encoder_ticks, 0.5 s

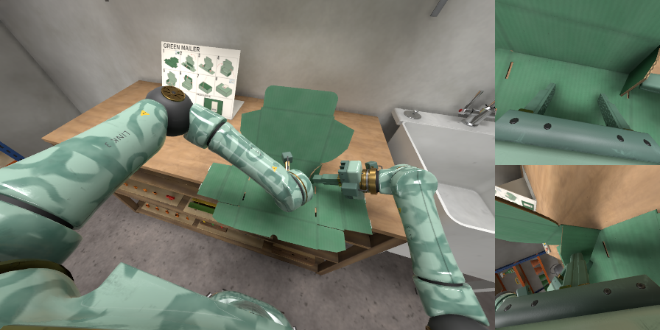R joints 33 22 -15 98 103 -93 65, 528 -104 861, 20 82 -53, -12 -52 -84, 0. L joints 98 6 -116 105 72 -90 141, 492 -11 818, 57 0 -82, 1 -100 0, 80. Torso joints 265. Base. Head 17 50. Camera 168 22 1296, 62 19 -76, 29 -96 0
2422,2295,1873,3163,3217,985,2784,0,3163,2116,723,3237,2865,1021,3648,80,265,0,0,2048,2241,2617

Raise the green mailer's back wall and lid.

2467,2249,1851,3087,3183,1000,2757,0,3149,2147,785,3131,3052,1129,3407,80,264,0,0,2048,2240,2617
